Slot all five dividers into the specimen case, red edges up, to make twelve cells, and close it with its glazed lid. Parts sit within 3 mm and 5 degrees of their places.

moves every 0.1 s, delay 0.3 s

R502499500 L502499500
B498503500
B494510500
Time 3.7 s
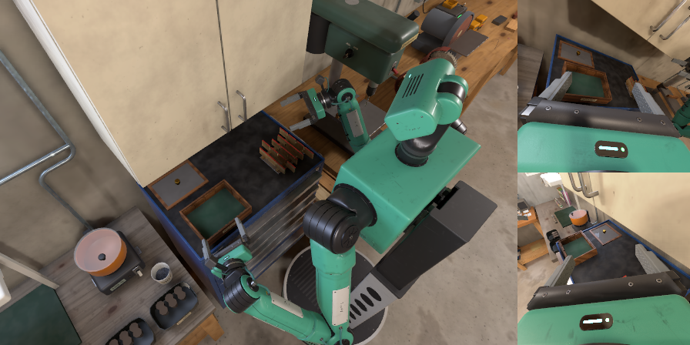C556 R527710458408534479476495597110e621772457 L475721351467526591583463541110e560769289

B488521500
B482531500
B476540500
B472547501
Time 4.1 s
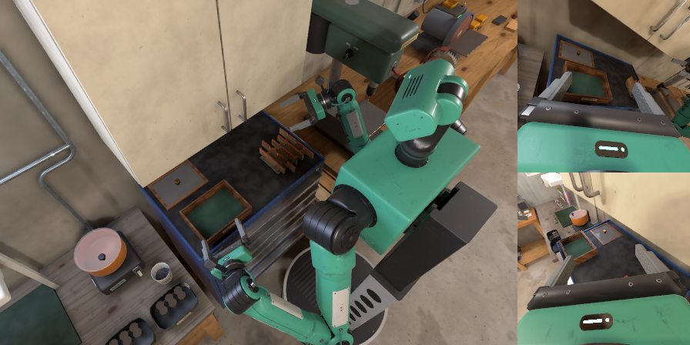C556 R527710456408533479476495597110e620772455 L474720349467527590583463541110e560769287

B469552501
B467555501
B466555500
B467555500
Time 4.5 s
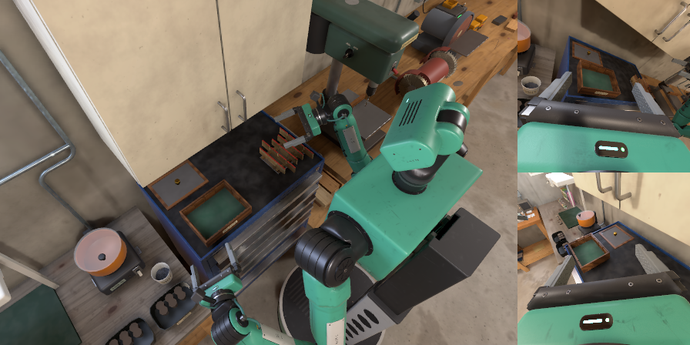C556 R519710431408534479475495597110e612772431 L467720324467526590583463542110e553769262

B469552501
L501499500 B472547501
B476540500
B481532500
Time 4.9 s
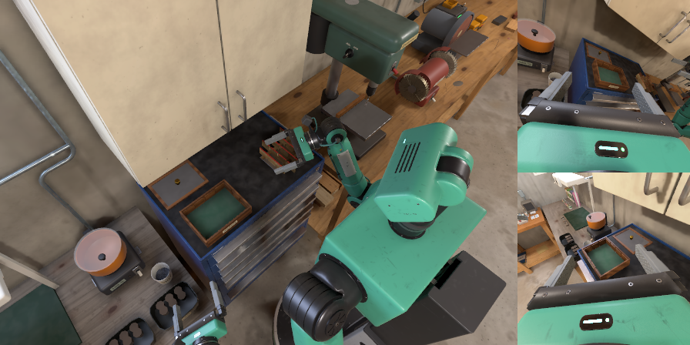C556 R512710408408534479475494597110e606772411 L459721301467526591583463541110e546769242

B487522500
R502500502 B493512500
hold
hold
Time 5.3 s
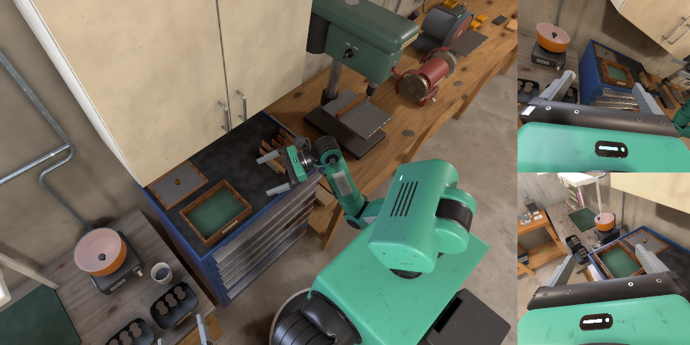C556 R506710389408534479475494597110e599772389 L453721282467526591583463541110e539769220

hold
hold
hold
hold
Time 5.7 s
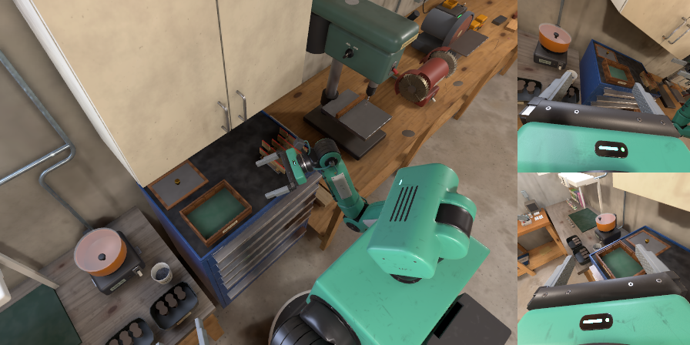C556 R505710389408534479475495597110e599772388 L453720282466527590583463542110e539769219

hold
hold
R503504506500503499460
R504509513500506498460
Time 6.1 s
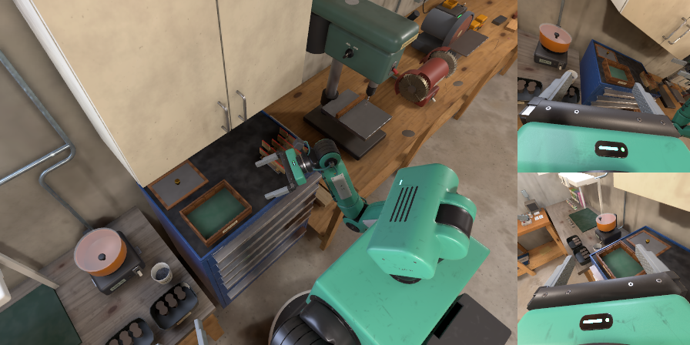C556 R505710388408534478475495597110e598772388 L453721281466526590583463542110e539769219

R507517524500510497460
R509524533500514495460
R511529539500517494460e521507491
R511531542500518494460e519507489
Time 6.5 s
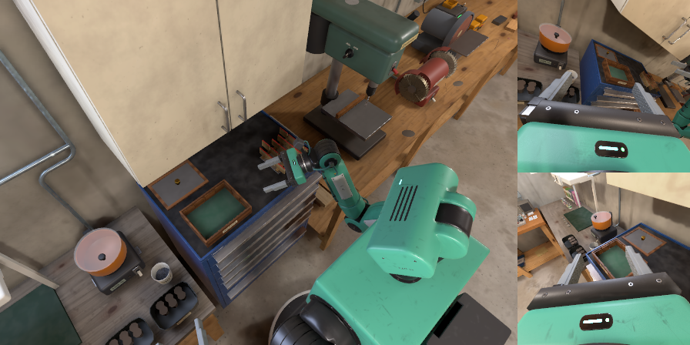C556 R506713392408536484481495598070e600772388 L453721281466526590583463542110e539769219

R511532542499518494460e517506489
R512531542499518494500e514505490
R512530541499518494462
R512531542498519494500
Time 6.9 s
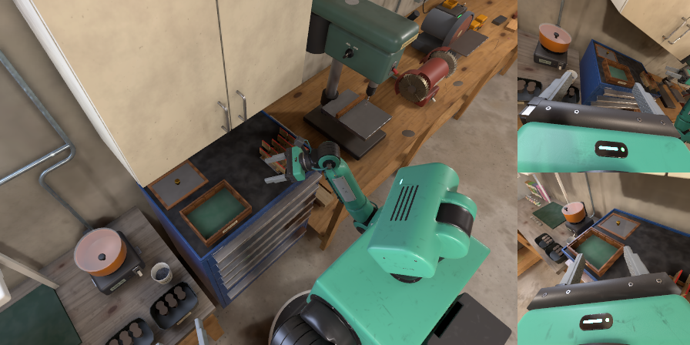C556 R510727411411545509508497600062e611776383 L453721281466526590583463542110e539769219

R512531542497519495500
R512530540497518495500
R512527536497516495500
R510523532498515496500e520494522
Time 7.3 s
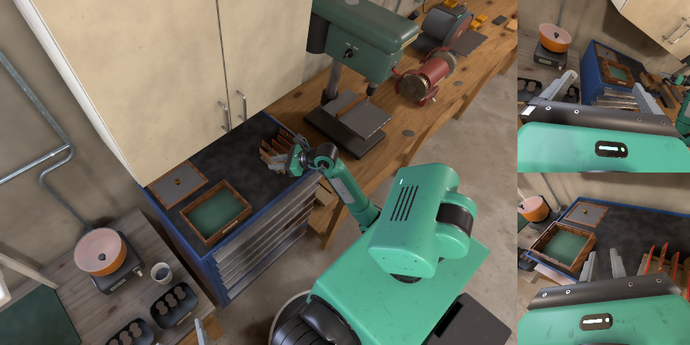C556 R515741429420553530534498594024e615777380 L453721281466526590583463542110e539769219

R510522530498514496500e549478558
R512522531497514496500e561459580
R514523532496514497500e555445582
R513523531496513497500e540442570
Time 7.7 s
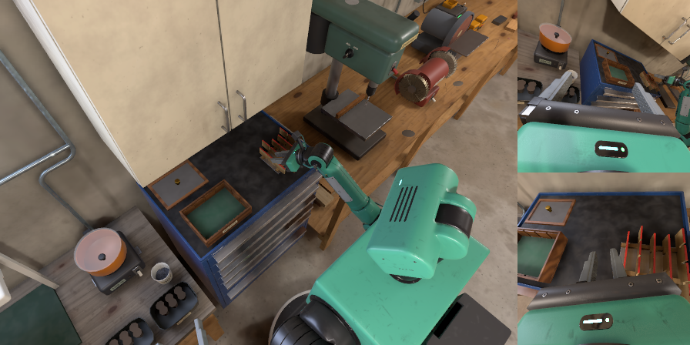C556 R519752443432559544554498584024e625774390 L453721281467526590583463542110e539769219

R512521528496513497500e525449553
R509515522497510498500e511466532
R507507514498506498500e503484515
R504503506499503499500e500493506
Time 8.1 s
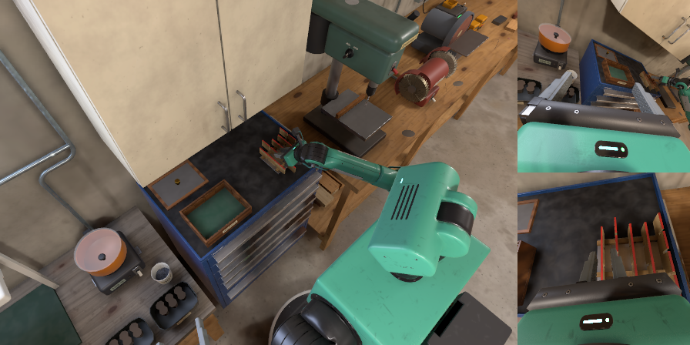C556 R523762456445564553569500572024e642751419 L453720282466526590583463542110e539769219

R502503502e501495504
R501502500e501496503
hold
hold
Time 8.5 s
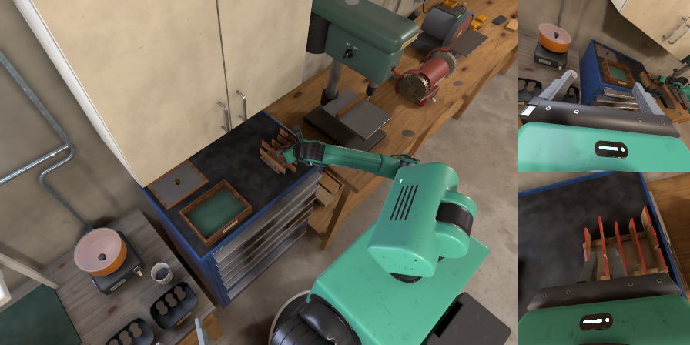C556 R525765460449566555574500568024e643747424 L453720281466526590583463542110e539769219

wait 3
R501498498
hold
hold
R500500500
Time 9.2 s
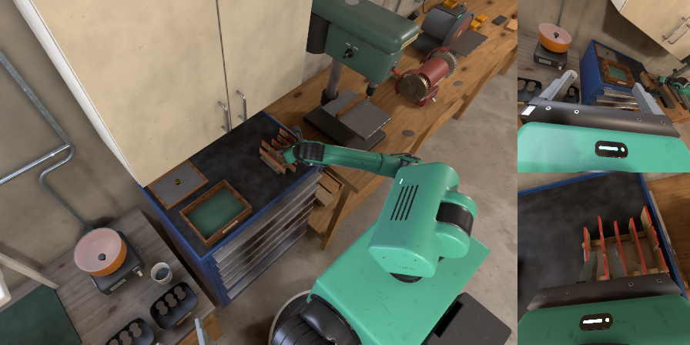C556 R524765460449566555573500568024e644746424 L453720281466526590583463542110e539769219

R498505502e499496504
R495511504e499491508
R494516505500499500500e499485513
R494518506e499478518
R495515505e498473521
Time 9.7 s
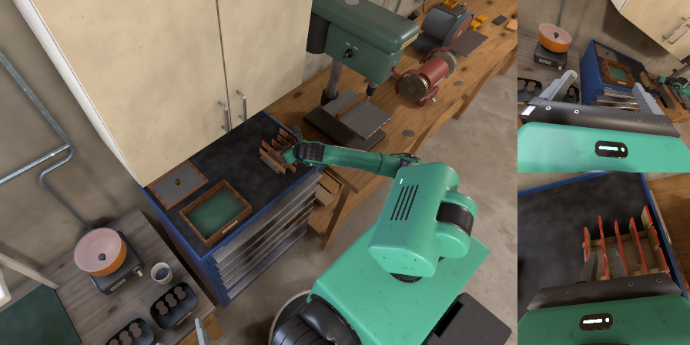C556 R524766460449566555573500568024e643745425 L453720281466526590583463542110e539769219

R498511504e498473519
R501506502e499483511
Re500494504
hold
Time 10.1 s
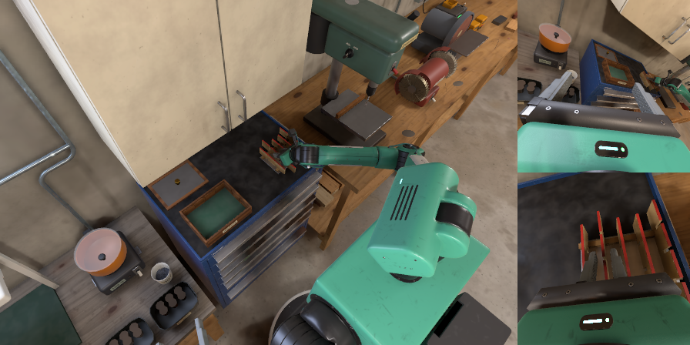C556 R521774463448566555573500569024e642734433 L453720281466526590583463542110e539769219

R500499499
R500499500500500500476
R500499499
hold
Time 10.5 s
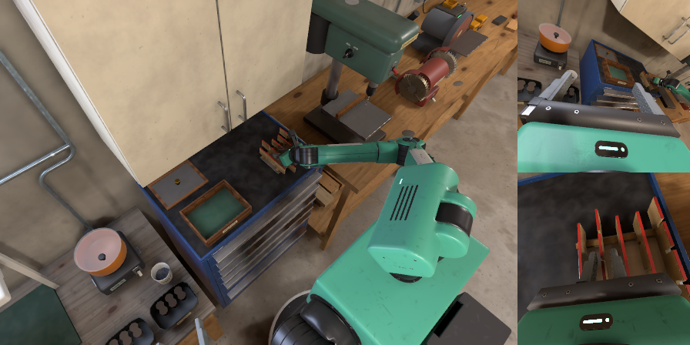C556 R521775463448566554573500569024e642733434 L453720281466526590583463542110e539769219

hold
hold
hold
R500497499
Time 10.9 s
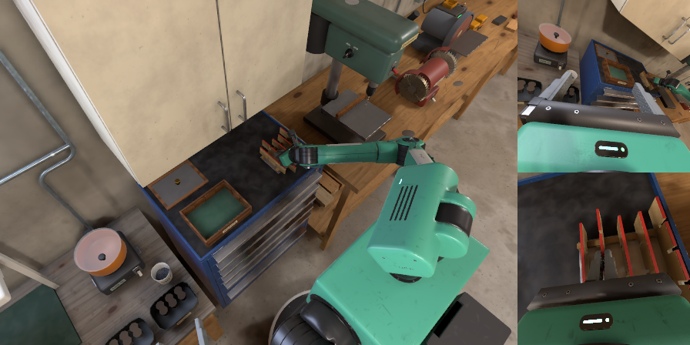C556 R521775463448566554573500569005e642733434 L453720281466526590583463542110e539769219

R500492499
R501484499
R501474499
R499468497500499501500
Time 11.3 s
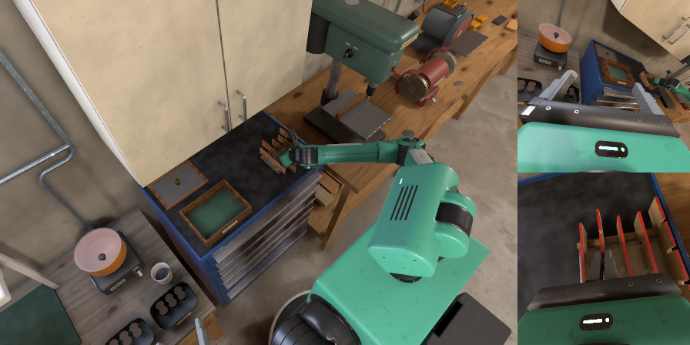C556 R521775463448566554573500569004e642733434 L453720281466526590583463542110e539769219

R491471489500494501500
R484480480500488500500e494489507
R478489473500484500500
R477496470500482500500
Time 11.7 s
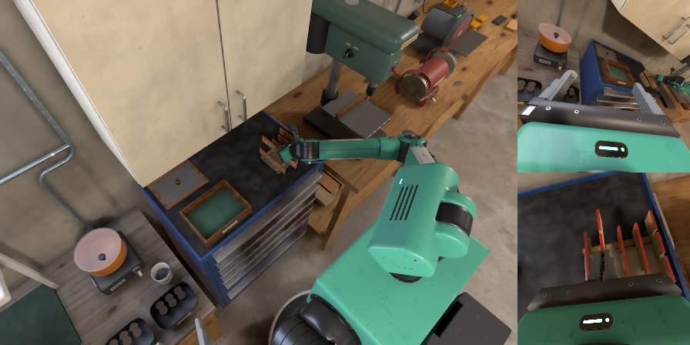C556 R520765463448566554572501569004e643730436 L453720281466526590583463542110e539769219

R476500468499481500500
R476499469499481500500
R477499469500481500500
R477499469500482500500e484495505
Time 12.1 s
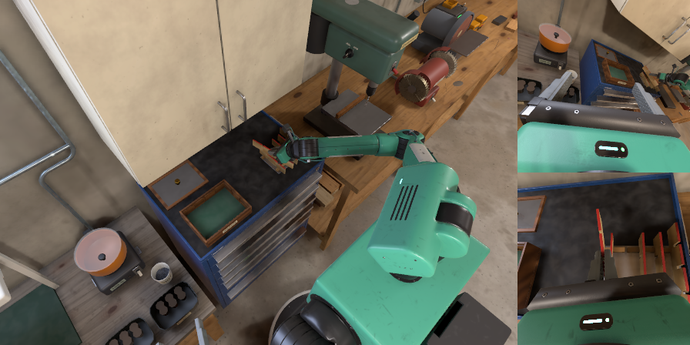C556 R512760453438566542556500583004e639727438 L453721281466526590583463542110e539769219

R477498468500482500500
R477499469500481500500
R477499468500481500500
R478499469500482500500
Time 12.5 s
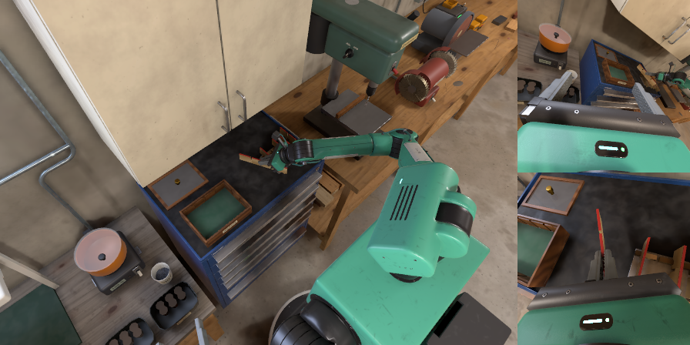C556 R502760439429566523531500595004e633726440 L453720281466526590583463542110e539769219

R479498468500482500500e475492504
R479499469500481499500
R479498469500481500500
R479499469499482500500
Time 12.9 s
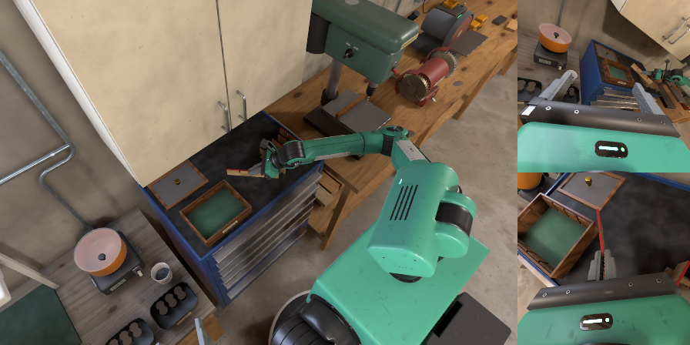C556 R492760426425566503504500600004e625725441 L453720281466526590583463542110e539769219

R479499469500482500500
R479499468500482500500
R479499467500482500500
R478499466500482500500
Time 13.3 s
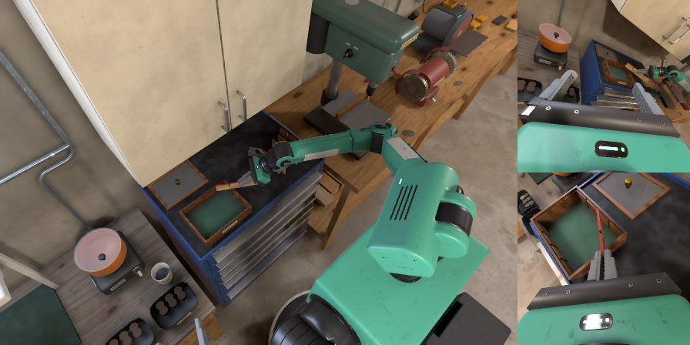C556 R481760411429567480473500596004e610721442 L453721281466526590583463542110e539769219

R479499468500483500500
R480500470500485500500e466499491
R483500475500488500500e470499491
R487499479501490500500
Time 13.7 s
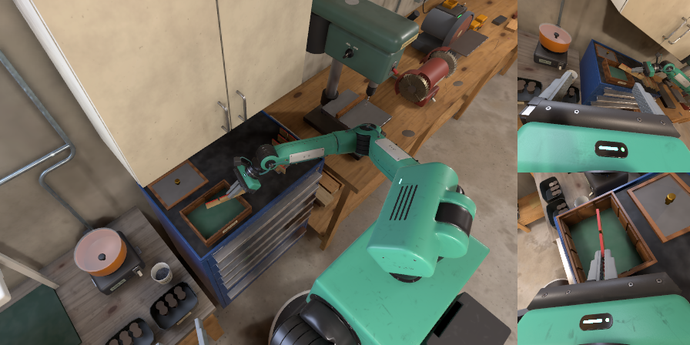C556 R473760399435567463451500587004e599722440 L453721281466526590583463542110e539769219

R492498486501493500500
R496499492500496500500
R499500497
R501501499
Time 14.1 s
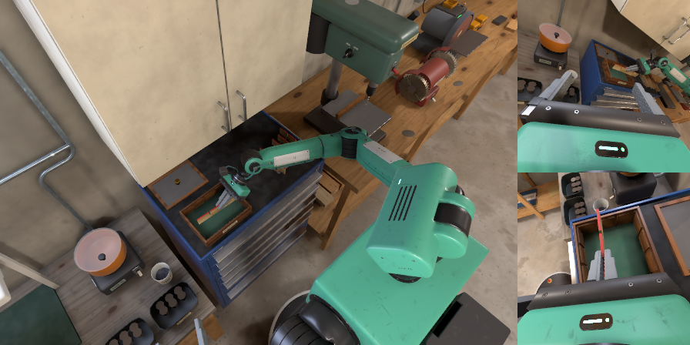C556 R465761388444567452435500576004e587722436 L453721281466526590583463542110e539769219

hold
hold
hold
hold
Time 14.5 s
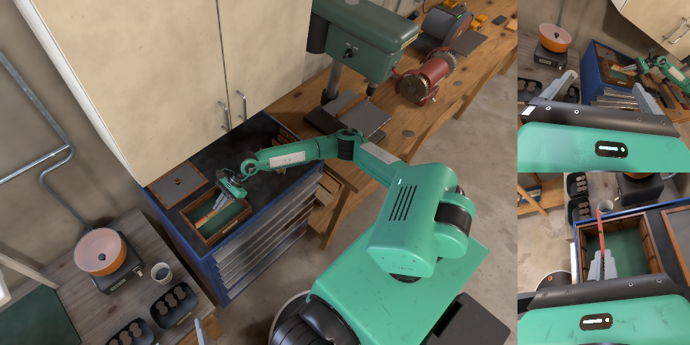C556 R463761385446568450432500574004e585722435 L453721281466526590583463542110e539769219

hold
R502499500
hold
R502499500
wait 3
R502501499500499500500
R502503498500498500500
R501504498
R501504499
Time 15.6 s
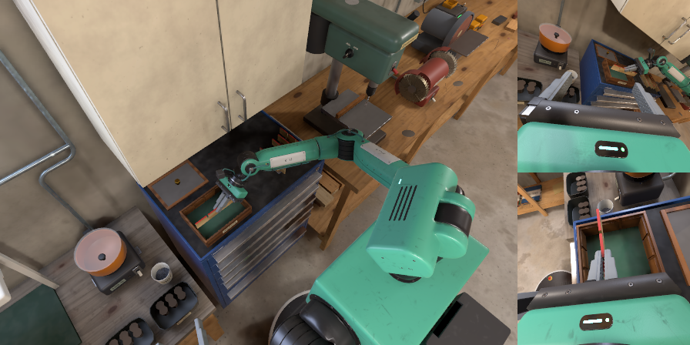C556 R464762386446568450432500573004e585722435 L453721281466526590583463542110e539769219

R501503499
R501502499
R501501499500500501500
R502501500
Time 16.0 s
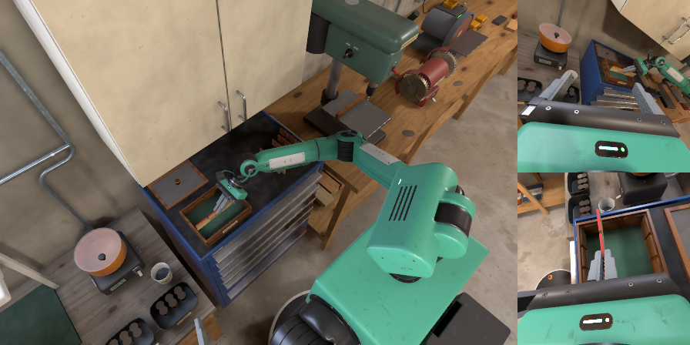C556 R464764385447568449431500572004e584723434 L453721281466526590583463542110e539769219

R502502500499500501500
R502503500
R502504500499500501500
R501504500
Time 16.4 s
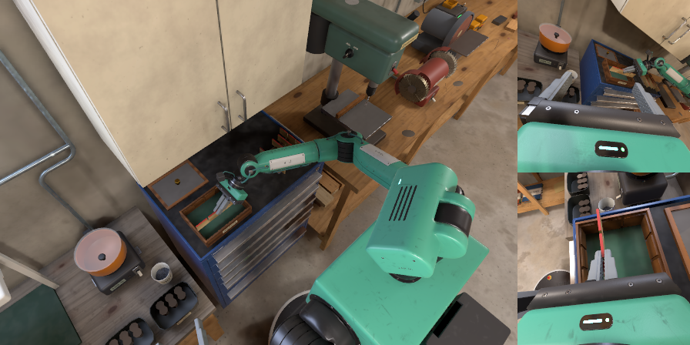C556 R464764385446567449431500572004e585724434 L453721281466526590583463542110e539769219

R501505500
R501505500
R502505500
R502504500
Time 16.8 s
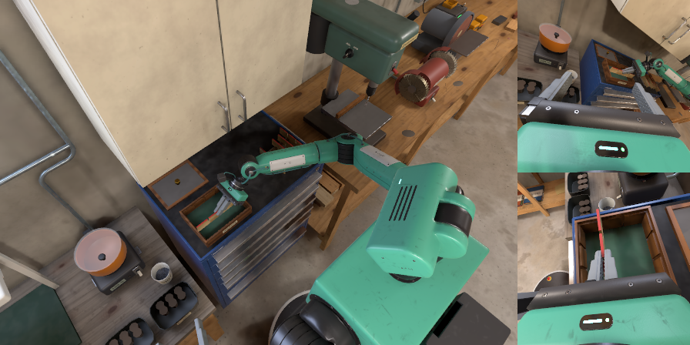C556 R464767385446566448431500572004e585726433 L453721281466526590583463542110e539769219

R502504500
R501504500
R501505500
R501505500
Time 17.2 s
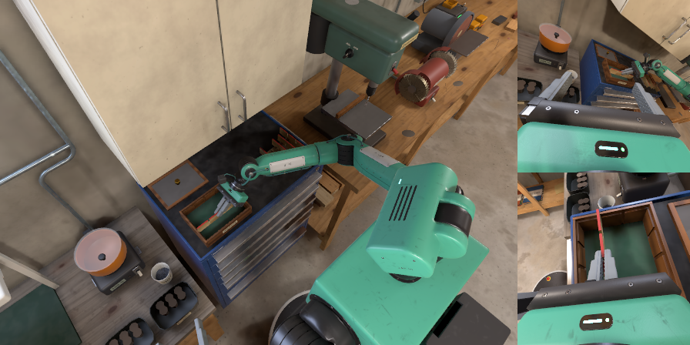C556 R464769385445566448431500572004e585727433 L453721281466526590583463542110e539769219

R502505500
R502504500
R501504500
R501504500
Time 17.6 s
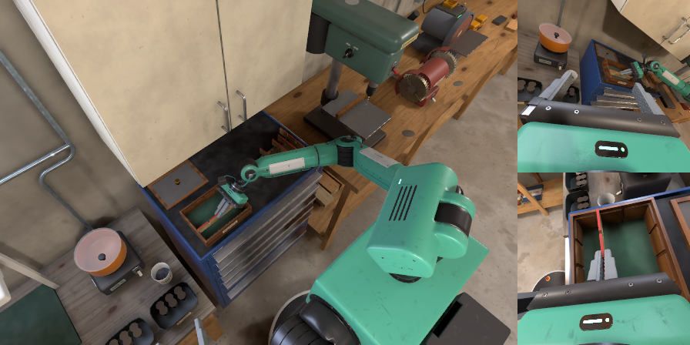C556 R464772385446566448431500572004e585728432 L453721281466526590583463542110e539769219

R502504500
R502503500
R502502500
hold
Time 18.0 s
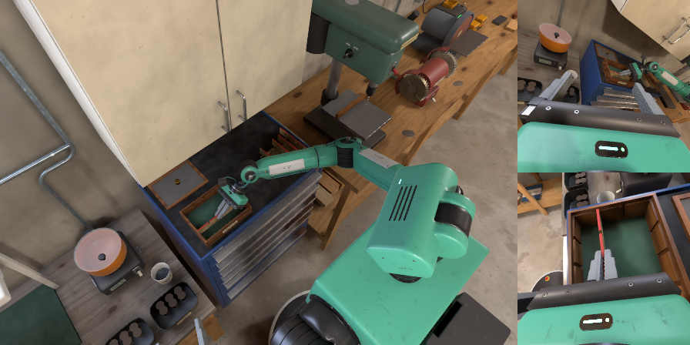C556 R464774385445566448431500572004e585729431 L453721281466526590583463542110e539769219

hold
R501499500501500500520
hold
hold
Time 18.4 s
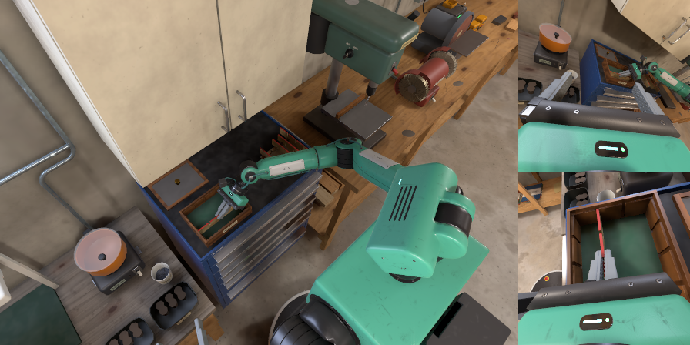C556 R464775385445566448431500572004e586730431 L453721281466526590583463542110e539769219

hold
R502498500
R502492500
R502484501
R506474505499502500500
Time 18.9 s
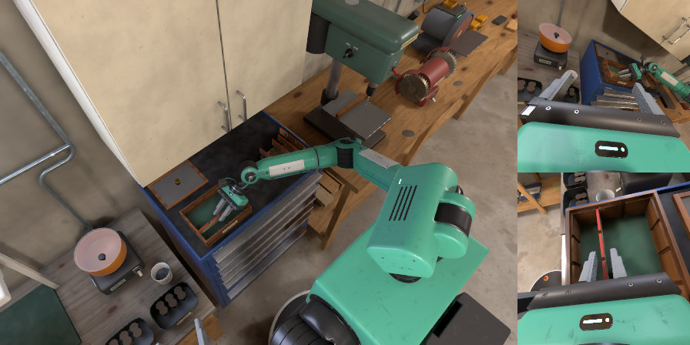C556 R464775385445566449431499572024e585730431 L453721281466526590583463542110e539769219

R511471512499506501500
R521479524499512501500
R529491534499516501500
R533496538499518502500
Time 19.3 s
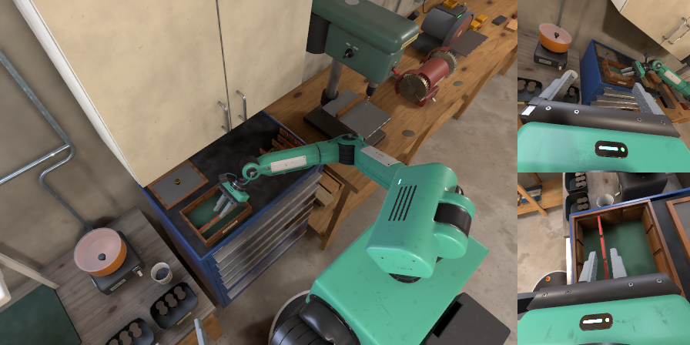C556 R466766388443566450434499575024e589725435 L453721281467526590583463542110e539769219

R533497538499519502500
R532497538499519502500
R532498538499518501500
R533499538500518501500
